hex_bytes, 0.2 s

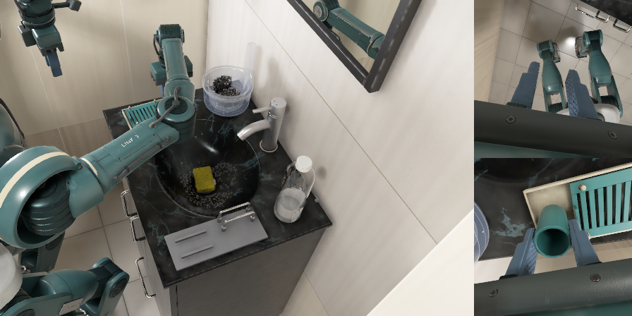R -111 879 937, 0 100 0, -89 0 -45, 38. L -374 677 796, 0 100 0, 54 0 -84, 34. Base. Camera 1758, 7 78 63, 100 -9 0

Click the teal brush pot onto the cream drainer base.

8017FF7C0800800800BE2800800800800800800B15800800800
